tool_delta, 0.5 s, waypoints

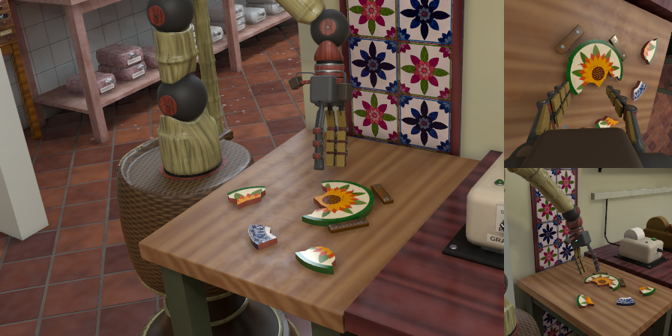R 93 664 1354, -10 93 -35, -46 -36 -82, 78. Camera 740, -5 44 90, 99 11 0

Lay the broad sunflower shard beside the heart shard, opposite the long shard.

R415539514502507571525
